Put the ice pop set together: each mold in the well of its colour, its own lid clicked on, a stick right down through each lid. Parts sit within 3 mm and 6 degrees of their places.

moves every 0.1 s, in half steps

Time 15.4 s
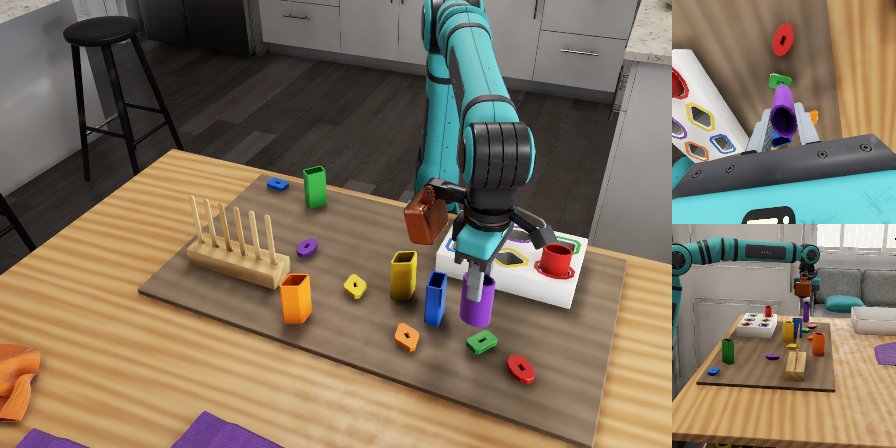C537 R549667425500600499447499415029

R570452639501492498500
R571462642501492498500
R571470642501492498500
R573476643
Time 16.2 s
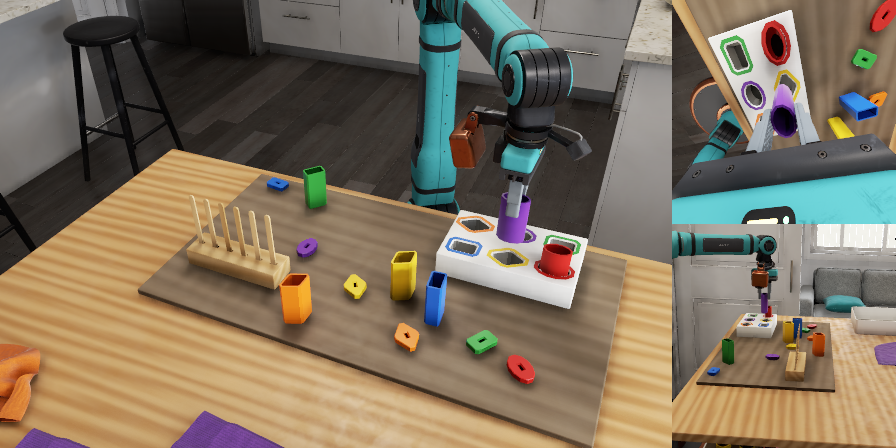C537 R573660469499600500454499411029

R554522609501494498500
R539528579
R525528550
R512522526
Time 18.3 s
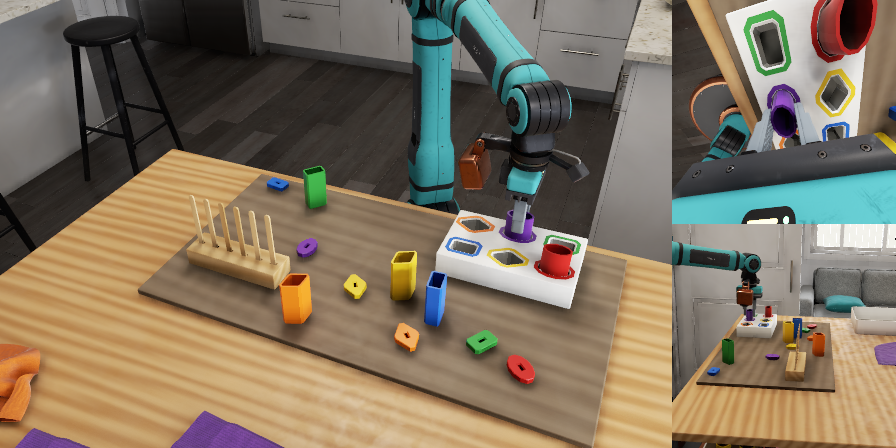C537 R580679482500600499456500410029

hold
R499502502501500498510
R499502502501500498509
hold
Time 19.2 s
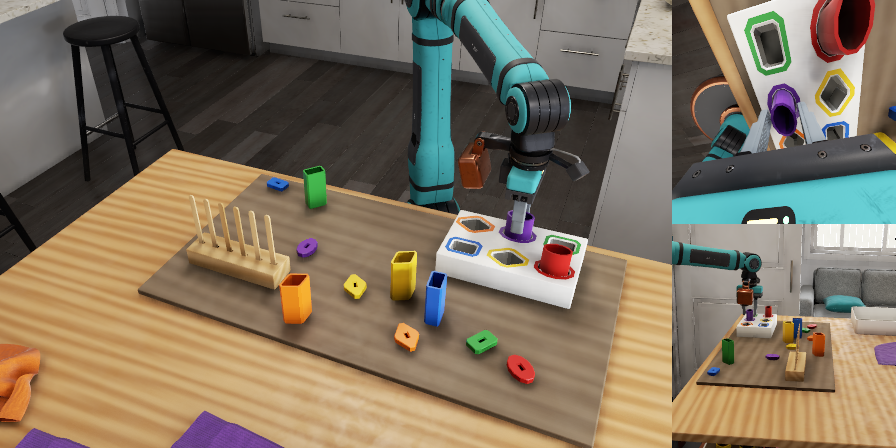C537 R580678482501600500456500410038

R475426479
R450428453499498502500
R425438430499496502520
R405456411
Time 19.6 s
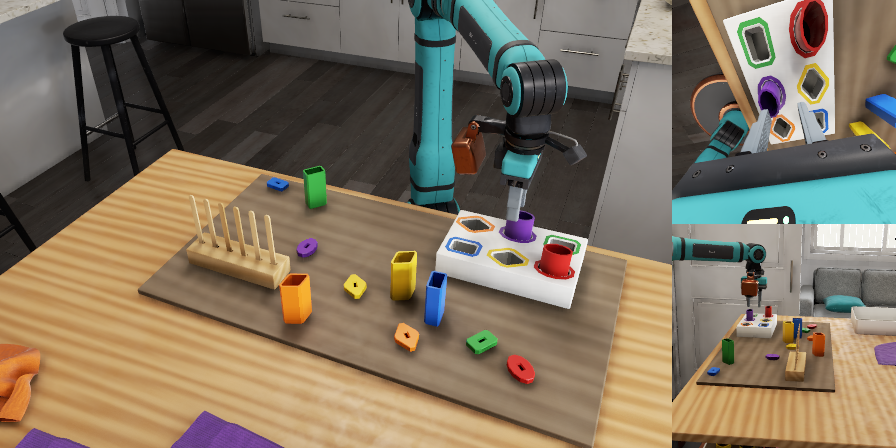C537 R574667476501600500456500410046

R395470401500496500500
R387484398500496500500
R386494397499494502500
R386504397499494502500
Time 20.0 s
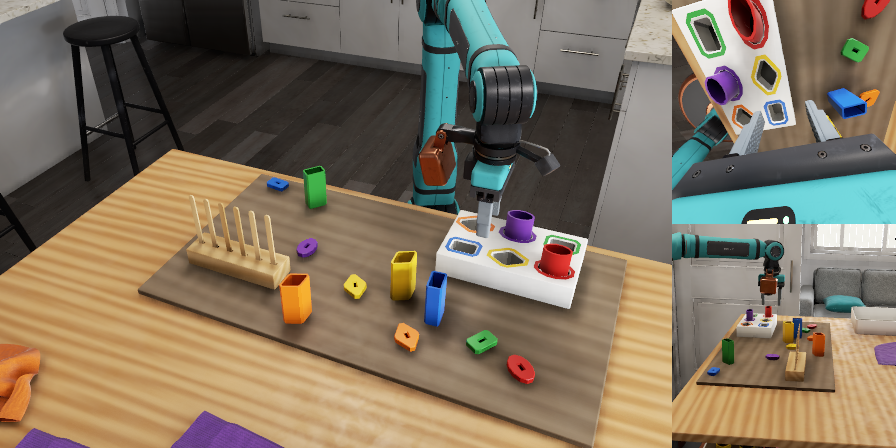C537 R560664463501600500458501409058

R387516398
R397528405499496502500
R411540418499496502500
R435542441
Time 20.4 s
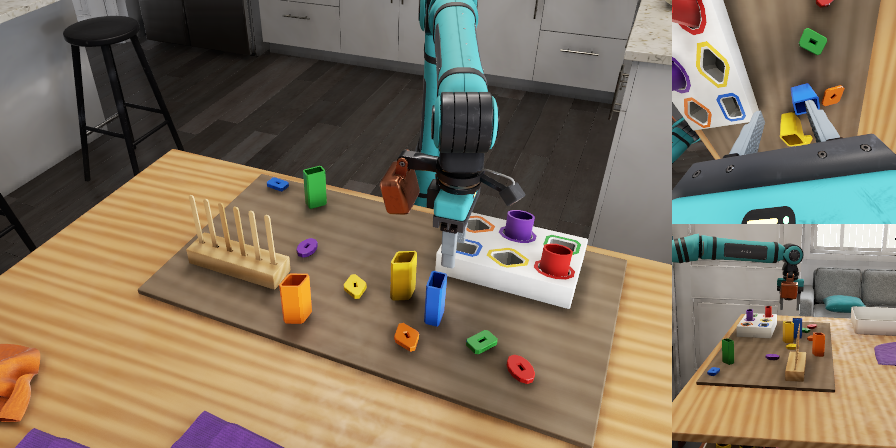C537 R542667446501600500461500408058

R459540465
R479528483
R489520495
hold
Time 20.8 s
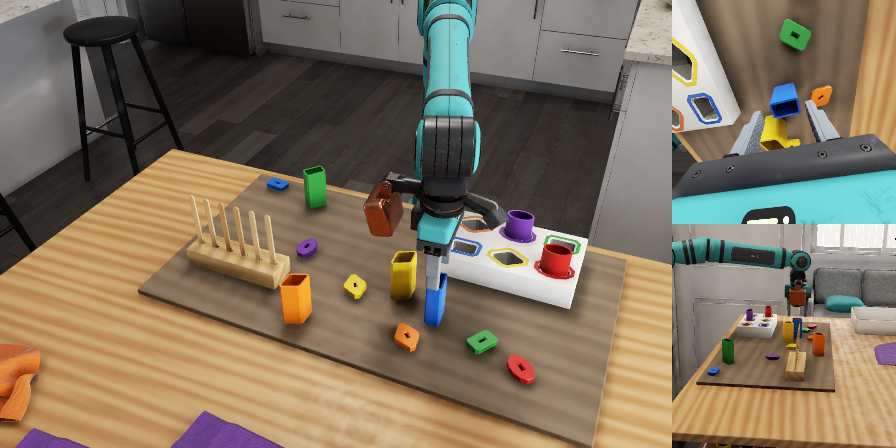C537 R537673441500600500462500408058

R499506502
hold
hold
hold
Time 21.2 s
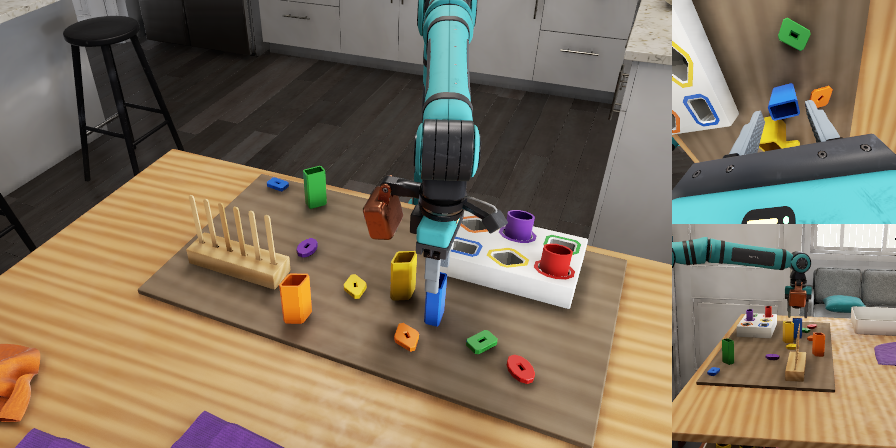C537 R536674441500600500462500408058

hold
R499514502500498500500
R499530502500496500500
R499540502
R501538503
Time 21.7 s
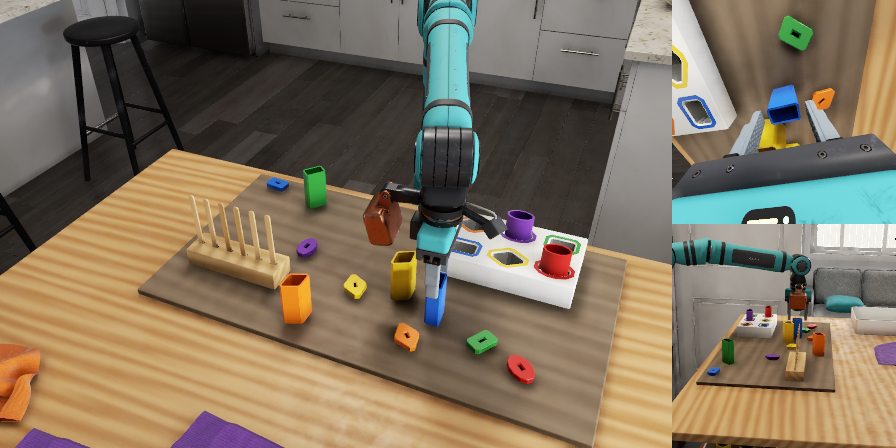C537 R536677441500600500463500407058

R501526503
R501518503
hold
hold
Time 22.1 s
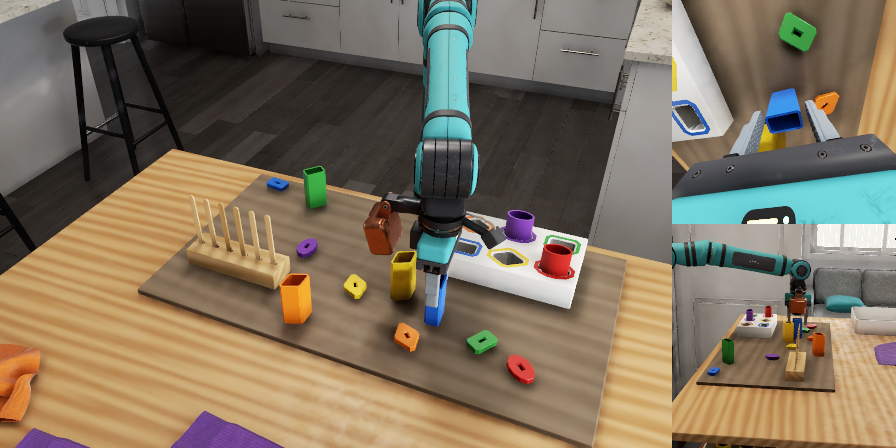C537 R537681441500600500463500407058

hold
R498498504500498500460
R498498504500498500460
R500496504500500500460
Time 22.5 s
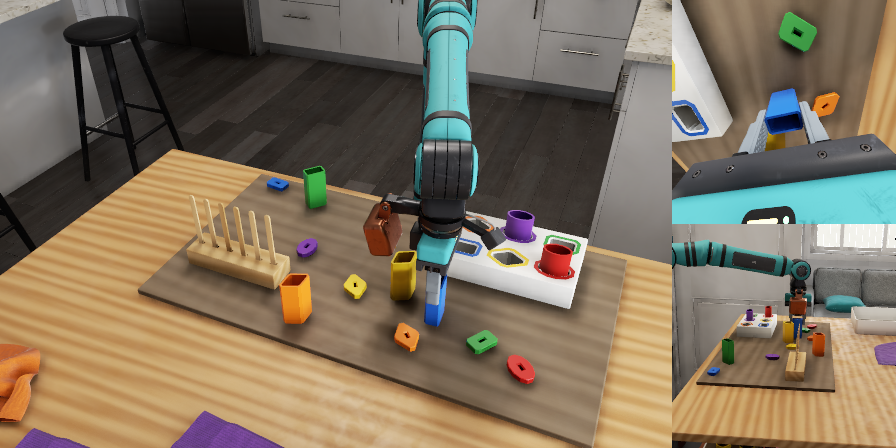C537 R536682441500600500464500407043

R501496503500500500490
R501494503500500500490
R502480505500496500490
R504462511500490500500
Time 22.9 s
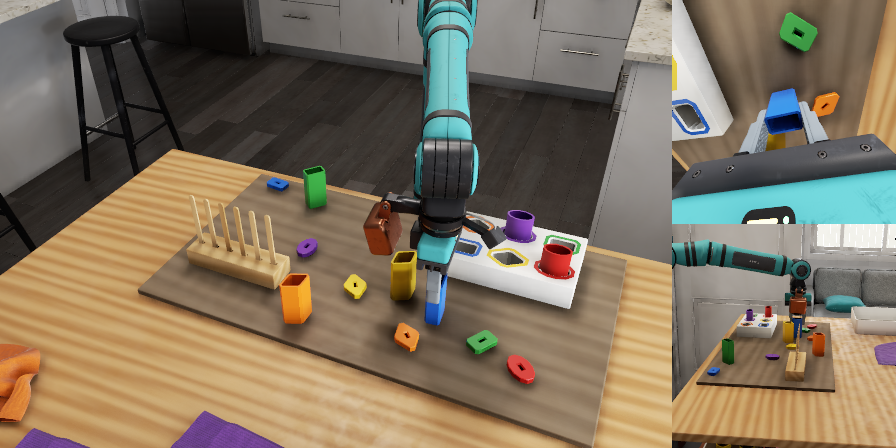C537 R537681441500600500464500407042

R508442520500478500500
R514432531500464500500
R517434537500454500500
R519440543500448500500
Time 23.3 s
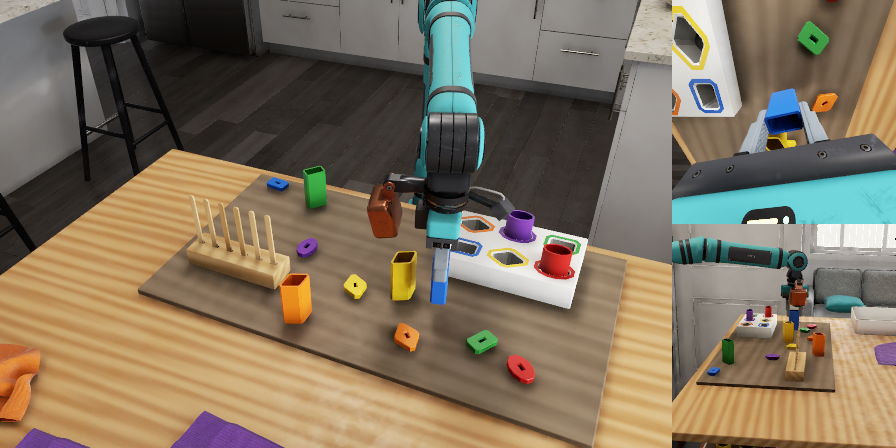C537 R539672445500600500481500402042

R521448544500446500500
R520454545498446499500
R520462545500446500500
R520466545500444500500
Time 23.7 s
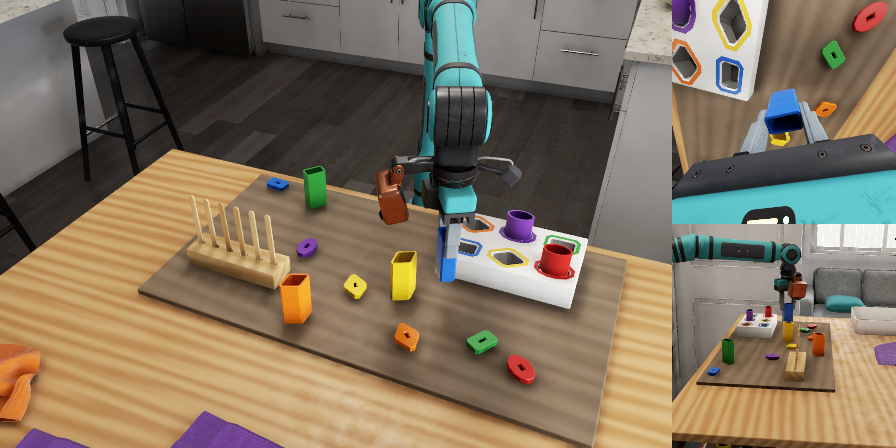C537 R542665452500600500510500400042

R522468546500444500500
R523470545500444500500
R523474545498444499500
R520476545500446500500
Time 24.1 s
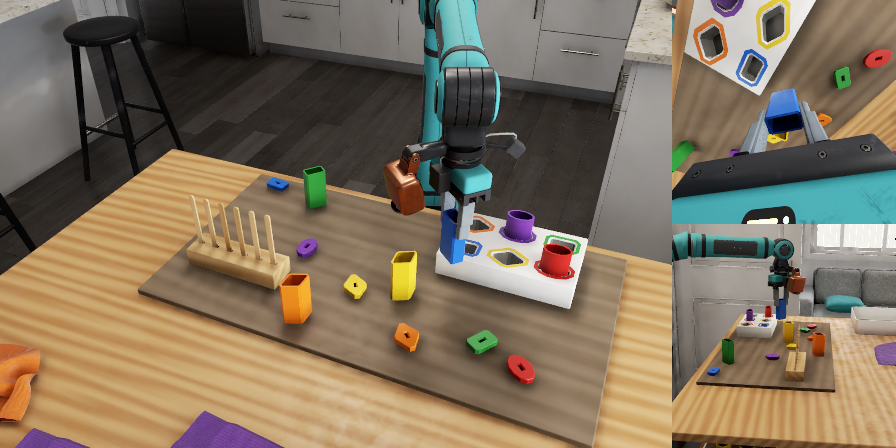C537 R545661458500600500538500408042

R520482545500446500500
R520484545500446500500
R522486546500444500500
R523490545501444498500
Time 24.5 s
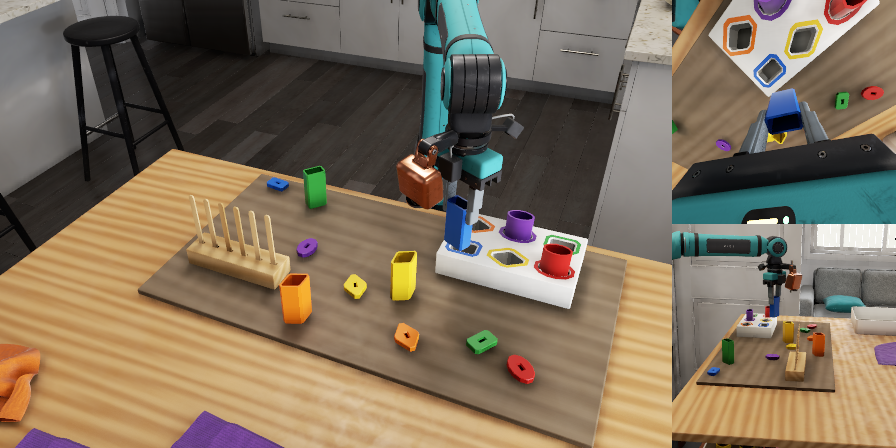C537 R548659464500600500563500422042

R523494545501444498500
R521502544501446498500
R519512543500448500500
R518520540498452499500
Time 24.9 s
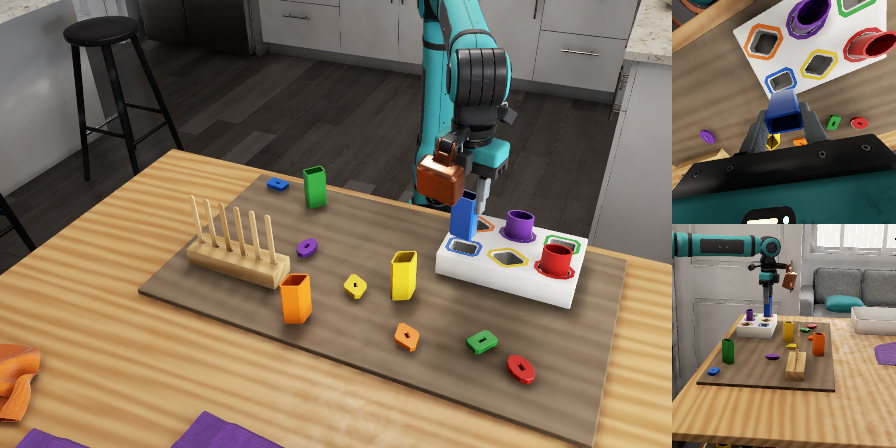C537 R552660470500600500582500443042

R515528532498462499500
R511534523500474500500
R506528514500486500500
R503522508
